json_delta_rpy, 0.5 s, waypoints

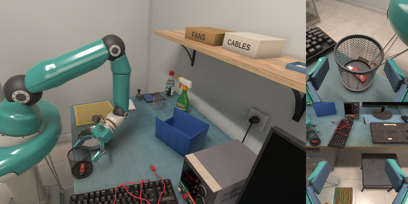R 515 -35 357, 1 88 -47, 100 2 5, 96. L 180 346 77, 50 -78 -37, -84 -54 0, 96. Camera 729 370 602, -79 37 -49, 40 91 5

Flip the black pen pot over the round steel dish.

{"right": {"position": {"x": -0.5, "y": -0.2, "z": 0.3}}, "left": {"position": {"x": 14.3, "y": -23.1, "z": -5.4}, "rotation": {"roll": 0.2, "pitch": 0.0, "yaw": 0.0}, "grip": 0.76}}
